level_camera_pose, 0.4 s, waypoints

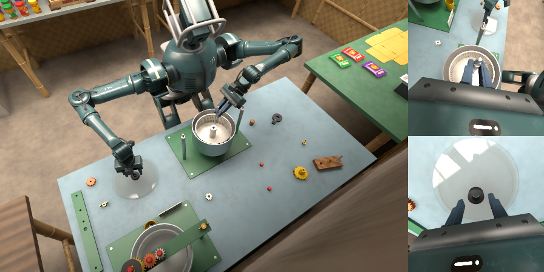R -287 1007 440, 0 100 0, 98 0 20, 54. L 97 771 631, -59 71 -38, -54 0 84, 14. Base. Camera 1061, 4 84 55, 100 -5 0
R428752360500600500598500520054 L524693408441571462446500584014 B500500500

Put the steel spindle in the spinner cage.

R428752360500600500598500519054 L523700408440571463447500585000
